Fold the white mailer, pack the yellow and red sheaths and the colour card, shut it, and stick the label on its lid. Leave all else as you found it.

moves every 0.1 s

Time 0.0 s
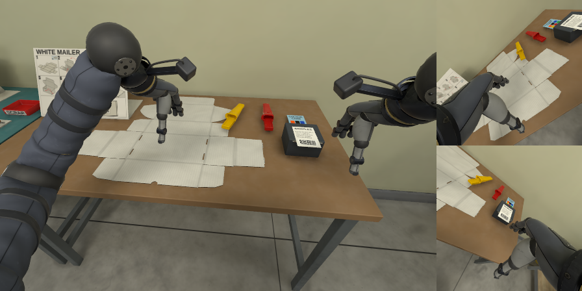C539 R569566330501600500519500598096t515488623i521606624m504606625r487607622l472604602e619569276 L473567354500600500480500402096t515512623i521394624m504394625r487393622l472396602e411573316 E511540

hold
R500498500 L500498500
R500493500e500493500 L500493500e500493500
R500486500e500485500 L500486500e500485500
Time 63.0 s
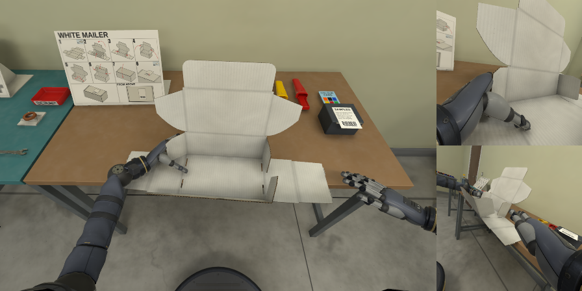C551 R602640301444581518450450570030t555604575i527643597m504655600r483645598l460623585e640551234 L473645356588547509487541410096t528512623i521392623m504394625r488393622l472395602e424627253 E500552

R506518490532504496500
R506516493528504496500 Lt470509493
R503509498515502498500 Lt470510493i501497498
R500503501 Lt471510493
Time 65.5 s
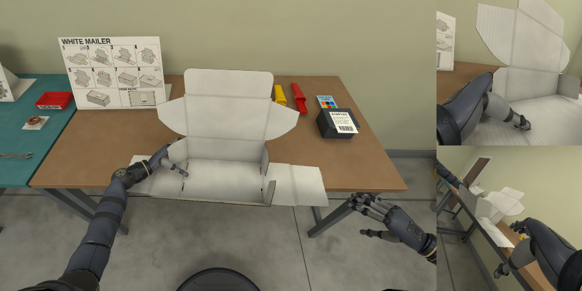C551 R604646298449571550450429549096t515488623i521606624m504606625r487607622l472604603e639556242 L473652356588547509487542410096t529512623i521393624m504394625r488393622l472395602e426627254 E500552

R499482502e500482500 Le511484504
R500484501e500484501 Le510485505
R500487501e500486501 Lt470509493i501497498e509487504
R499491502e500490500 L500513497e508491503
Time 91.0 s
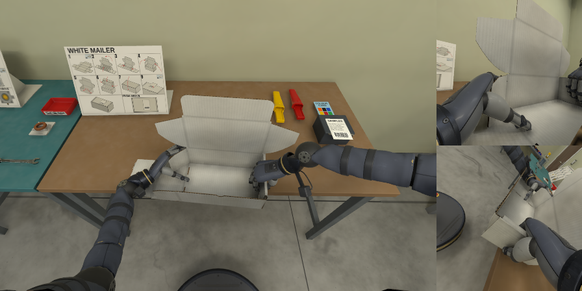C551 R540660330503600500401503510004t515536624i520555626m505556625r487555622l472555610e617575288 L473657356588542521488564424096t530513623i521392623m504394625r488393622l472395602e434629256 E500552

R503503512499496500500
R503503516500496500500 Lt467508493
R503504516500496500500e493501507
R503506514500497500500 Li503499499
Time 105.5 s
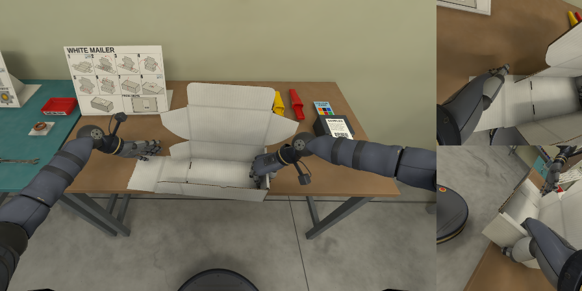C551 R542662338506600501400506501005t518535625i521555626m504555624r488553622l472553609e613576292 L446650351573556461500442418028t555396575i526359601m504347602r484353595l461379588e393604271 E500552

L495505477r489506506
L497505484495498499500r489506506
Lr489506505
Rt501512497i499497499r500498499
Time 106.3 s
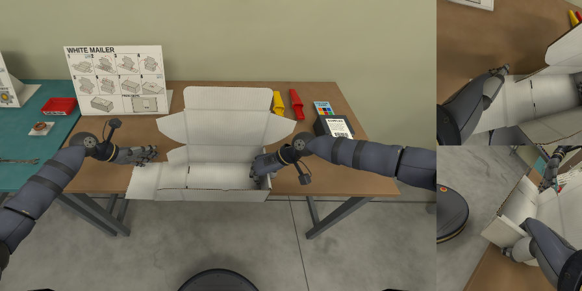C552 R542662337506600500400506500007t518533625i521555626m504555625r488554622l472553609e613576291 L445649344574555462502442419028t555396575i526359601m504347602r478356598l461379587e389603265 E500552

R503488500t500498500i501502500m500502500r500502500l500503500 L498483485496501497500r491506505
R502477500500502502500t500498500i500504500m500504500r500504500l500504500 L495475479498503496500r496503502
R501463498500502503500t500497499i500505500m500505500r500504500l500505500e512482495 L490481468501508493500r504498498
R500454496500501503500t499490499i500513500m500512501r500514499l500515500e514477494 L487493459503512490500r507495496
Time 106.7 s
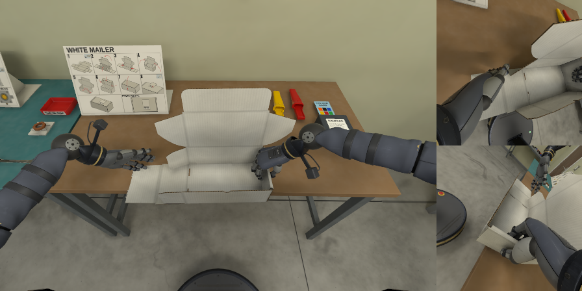C552 R543649337503600500400503503014t518530625i521559626m504559624r488558622l472558609e617571289 L441641333574550456490442419028t555396575i526359600m504347602r474359601l461379587e383600258 E500552

R495451497t498491499i500512500m500512501e510477497 L485499456504514488500r508495496
R487454500499500499500t498494500r500511500l500511500e502480504 L484501456504515488500r507497498
R468468506499500493500l500506500e481483525 L484501456504515488500r504499499
R451487511499500488500e460487542 L485501457504514489500
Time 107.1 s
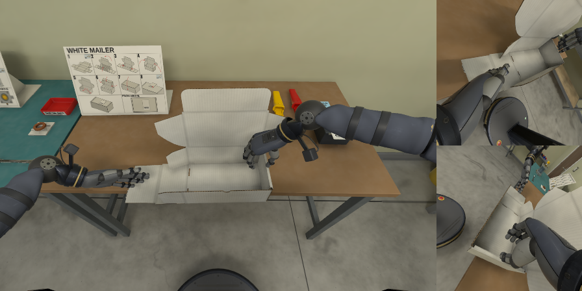C552 R533633338509600500400509503033t516522625i521570626m504570625r488571622l472572609e616562293 L434641313571541443463452420028t555396575i526359600m504347602r482355598l461378587e378597245 E500552

R453510511499500488500 L486502457503514489500
R466530508500500491500 L489504457503516490500
R484547504 L502509458502518494500
R497555501501500499500 L513512461500519498500
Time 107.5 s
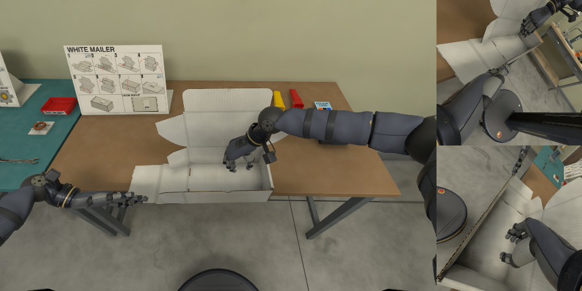C552 R522647341521598499402521503033t516523625i521570626m504570625r488571622l472573609e600566305 L433644293560535428439460431029t555396575i526359600m504347602r482355597l461378587e377595237 E500552

R502552499e487525500 L512508476499512500500
R501543499e490520499 L504503493500504500500
R500532500e492515499 L499501500
R500522499e495512498
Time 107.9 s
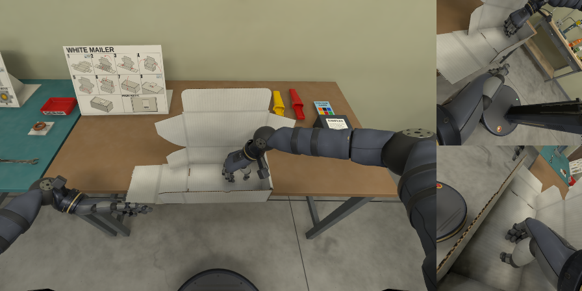C552 R521663341520598500402520503030t516523625i521566624m504568625r488571622l472573609e595575305 L434645289554535424434461436029t555396575i526359600m504347602r482355597l461378587e377596237 E500552

R503513499
Ri499506501m500504501 Ll499498497
Ri500508502
Ri500509502m500505502
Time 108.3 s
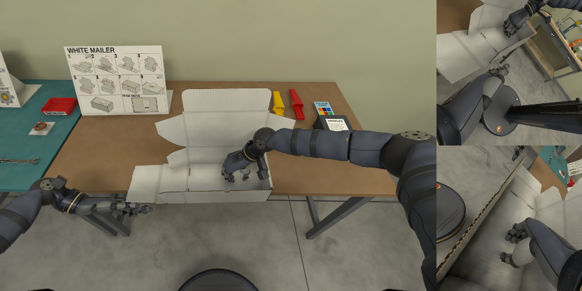C551 R520663342519598500402519503028t516523625i521565623m504567624r488571622l472573609e594576306 L434645289554535424435461435029t555396575i526359600m504347602r482355597l460378587e377596237 E500552

R505511500i499510503m500506503
Ri499511503m500507503
Ri499513503
Ri499514503m500508503 L500500502
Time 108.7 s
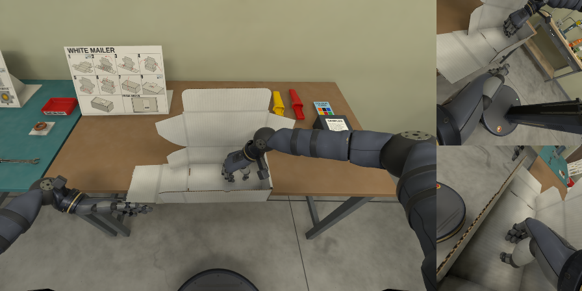C551 R521663342519598500402519503029t516523625i521565624m504568624r488571622l472573609e594576306 L434645290554535424435461435029t555396575i526359600m504347602r482355597l460378587e377596238 E500552

Ri499514503 L500500502
Ri499515503m500509503
Ri499516503
Ri499517503m499509503
Ri499518503 L509501500499499500500i500500499
Rm500509503 L524503497499497500500
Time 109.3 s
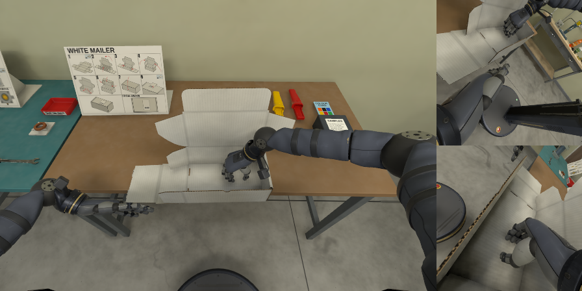C551 R521663342519598500402519503030t516523625i521566625m504569625r488571622l472573609e594576306 L435645289555535424435460435028t555396575i526359600m504347602r482355597l460378587e377596237 E500552

Ri499519502m500510503 L532506501500497500500
Ri499520502 L529507512500498500500i501496495
Ri499520502 L518505523
Ri499521502 L504503530
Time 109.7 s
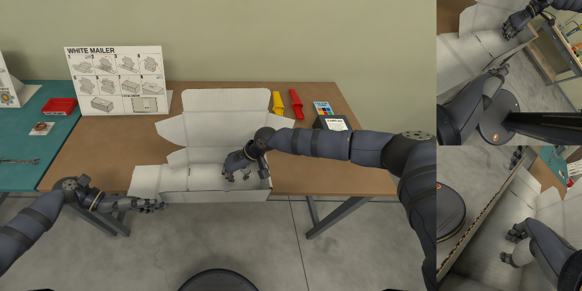C551 R521663342519598500402519503031t516523625i521567625m504570625r488571622l472573609e594576306 L447647294557535426437460433028t555396575i527360601m504347602r482355597l460378587e382602240 E500552

L498501534
Ri499522501 L501500534i500497496
L503499527
Ri500523501 L501500515i500497496
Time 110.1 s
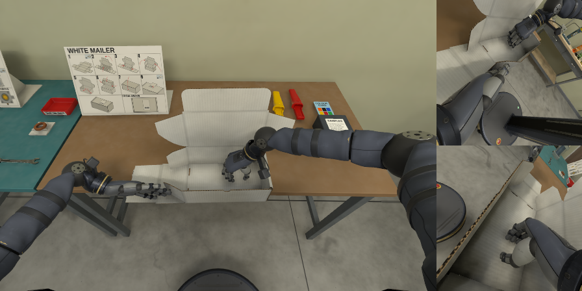C551 R521663342519598500402519503032t516523625i521568625m504570625r488571622l472573609e594576306 L447647306557535425437460433027t555396575i527360601m504349605r482355597l460378587e386606250 E500552

Ri500523501 L500501506m500497497
Ri500523501 Lm500497496
Ri500523501 Lm500496496
Ri500524501 L502501505m500496495
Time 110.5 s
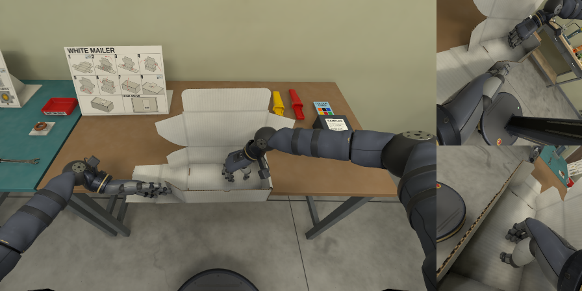C551 R521663342519598500402519503032t516523625i521569625m504571625r488571622l472573609e594576306 L447647306557535425437460433027t555396575i526360601m504348604r482355597l460378587e387606251 E500552

L510500515
L520500524m501496495
L527500523m501496495
Ri500525502 L531501517500502500500m501496495
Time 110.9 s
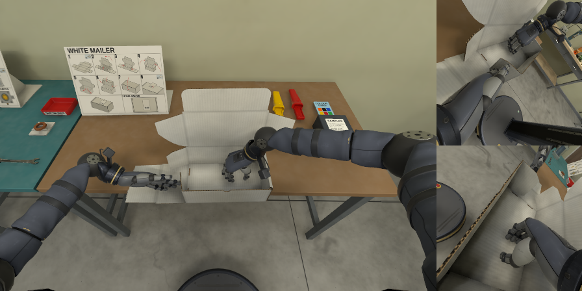C551 R521663342519598500402519503032t516523625i521569625m504571625r488571622l472573609e594576306 L457646314557535425437460433029t555396575i526360601m504344600r482355597l460378587e392609258 E500552

Rm499508503 L534501509500507500500i501496494m500498497
Ri499525501 L534501500500511500500i501496494m500501500
L529502489500515500500i502496493m500502502
Ri500526500m499507502 L522503482500515500500i502496494m500503503
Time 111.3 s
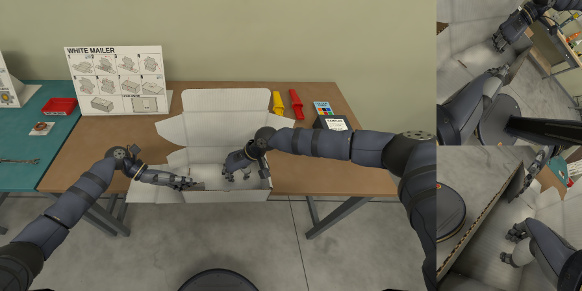C551 R521663342519598500402519503033t516523625i521569625m504572626r488571622l472573609e594576306 L470647310542535416426460446030t555396575i526358599m505345600r482355597l460378586e400613265 E500552

L512503489500509500500i502497494
Rm499506502 L499500502500501499500i502498495l500499499
Ri500526500 L480496520500490500500i501498495
L462494531499482500500l500499498
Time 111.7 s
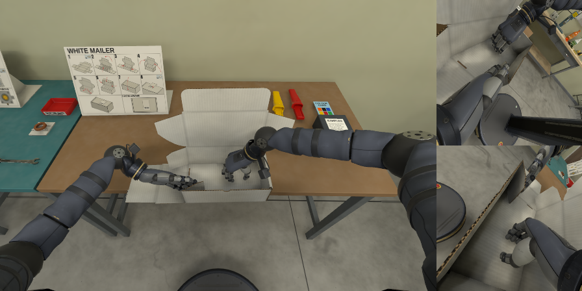C551 R521663342519598500402519503033t516523625i521570625m504572626r488571622l472573609e594576306 L468646311543536417427460444030t555396575i528355595m505347602r482355597l460377586e399612266 E500552

Ri500526500m499505502 L449496526499483500500i500500499l500498497
L443499517500487500500i499500502
Ri500527500 L441502513500491500500i499500502l500498498
Rm499505502 L446503511499494499500i499502503
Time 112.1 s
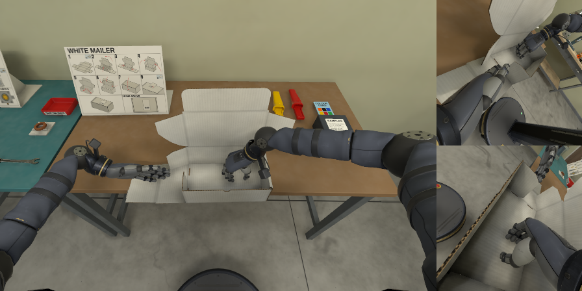C551 R521663342519598500402519503033t516523625i521570625m504572625r488571622l472573609e595576306 L442645321561535429441460430030t555396575i527355595m505347602r482355597l460377586e391607262 E500552

L468503507499497499500
Rm499504502 L491502504500499500500l499499498
hold
Ll500500499
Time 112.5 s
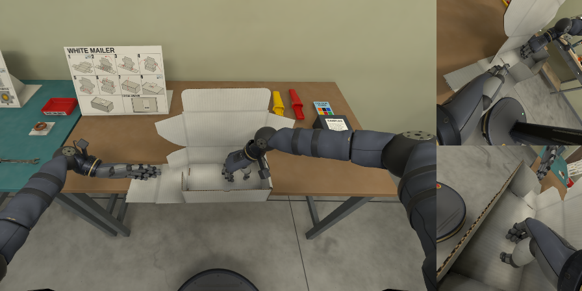C551 R521663342519598500402519502033t516523625i521570625m504572625r488571622l472573609e594576306 L437645322563535430442461428029t555396575i527357597m505347602r482355597l460376584e389605261 E500552

Ri501526501 Ll500501501
hold
Rm500503503 L499503503
Ri501526501
L499502503
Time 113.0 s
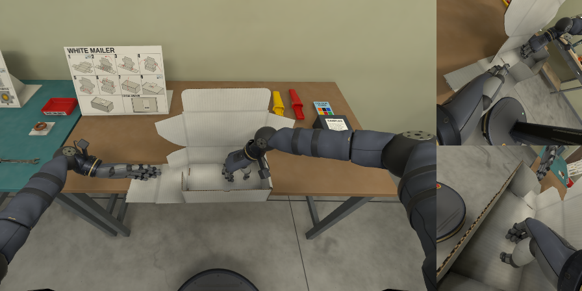C551 R521663342519598500402519503033t516523625i521571625m504571626r488571622l472573609e594576306 L437645322562535430442461428029t555396575i527357597m505347602r482355597l460377585e389605261 E500552

R502514499m499503502 L499502503
hold
Ri501525500
L500502517499497500500
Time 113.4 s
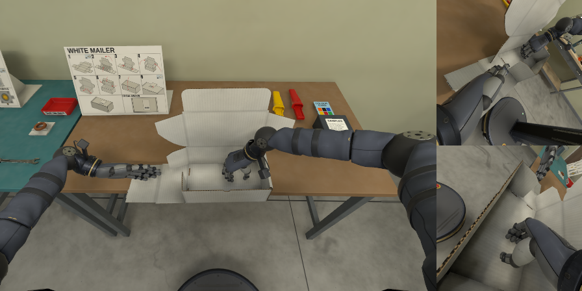C551 R521663342518598500402518503033t516523625i521571625m504571626r488571622l472573609e595576306 L437645322562535430442461429029t555396575i527357597m505347602r482355597l460377585e389605262 E500552

Ri501524500m499503501 L501504539499492500500
L507505547500491500500
L515505541500492500500
L522504526500495500500
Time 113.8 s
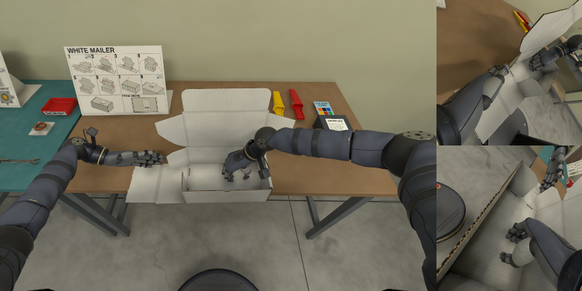C551 R521663342518598500402518503033t516523625i521571625m504570626r488571622l472573609e595576306 L440646336569535437450461423029t555396575i527357597m505347602r482355597l460377585e397606273 E500552

Ri500524501 L528503509
Ri500523501 L524502492500499501500e498506487
L514501478e488504474
Rm500503501 L511500472e487504470
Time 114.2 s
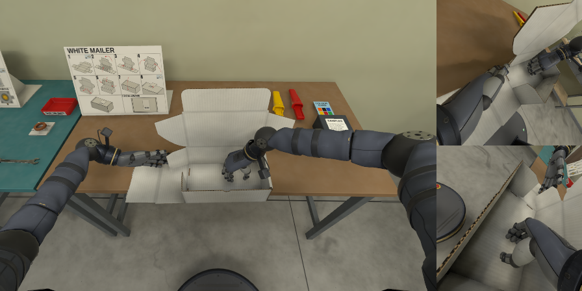C551 R521663342518598500402518503033t516523625i521571625m504571626r488571622l472573609e594576306 L451647335571536439453460421030t555396575i527357596m505347602r482355597l460377585e396609268 E500552

Ri501522502 L516500473i500499500e491505473
L523501479e496506479
L529501485e502506487
Ri500522501 L533501492499500499500e507507494
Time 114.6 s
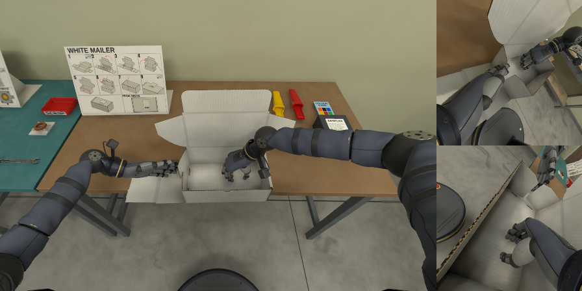C551 R521662342518598500402518503033t516523625i521570626m504572626r488571622l472573609e595576306 L460646325572536440453460421031t555396575i526354594m505347602r482355597l460377585e395611259 E500552

L534502499i501502502
Rm500501500 L532502508500499500500
Ri500523500 L530501516500498500500i501501501
L527501522500498500500i501502503
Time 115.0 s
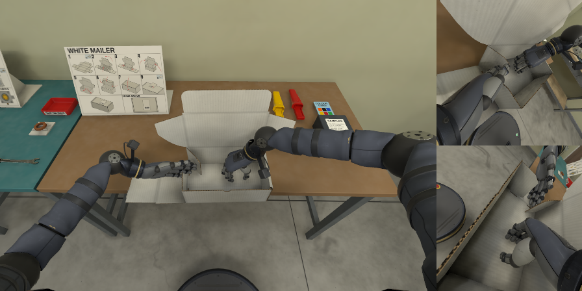C551 R521663342518598500402518503033t516523625i521570626m504572626r488571622l472573609e595576306 L474647327573535441455460420030t555396575i526356596m504347602r482355597l460377585e400614262 E500552

Rm500500499 L523502526500497500500m500501501
L515502522i500501501
Li500499498m501499500
Rm500499500 L488501493500501500500
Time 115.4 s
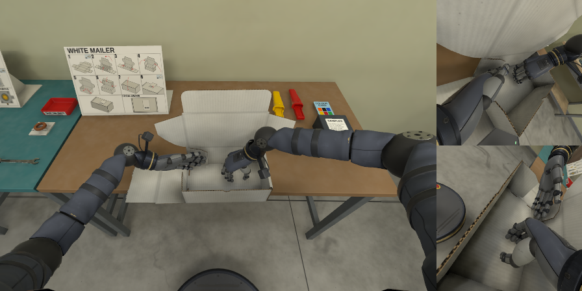C551 R521663342518598500402518503033t516523625i521570625m504572625r488571622l472573609e594576306 L481647334574535443457460419028t555396575i527359600m504348604r482355597l460377585e406616268 E500552

L469499475500504500500i500497497
L454498471500507500500m500499498
Rm500499500 L446499479500509500500
L442499489499510499500i500498498m500500499
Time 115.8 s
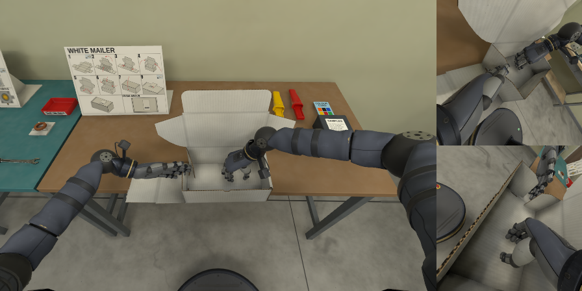C551 R521663342518598500402518503033t516523625i521570625m504571625r488571622l472573609e595576306 L464646323569536437450461423030t555396575i527356597m505347602r482355597l460377585e396611260 E500552

Ri500523500 L440499496499511499500i500499499
L440497497499511500500
L441494495499509500500i500499499
L443491490503505500500
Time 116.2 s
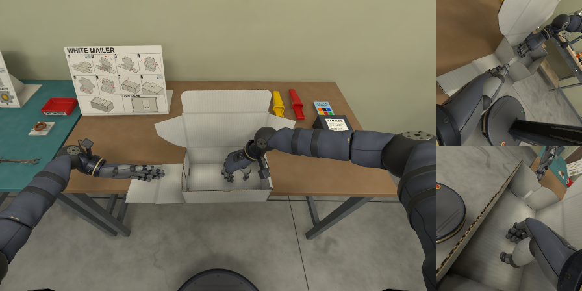C551 R521663342518598500402518503033t516523625i521571624m504570625r488571622l472573609e594576306 L437644320559535427439460431030t555396575i527355596m505347602r482355597l460377585e388604262 E500552

Ri500522502 L447490485509502501500
L459497483518499502500
L475507485530497502500
L486515486537496503500
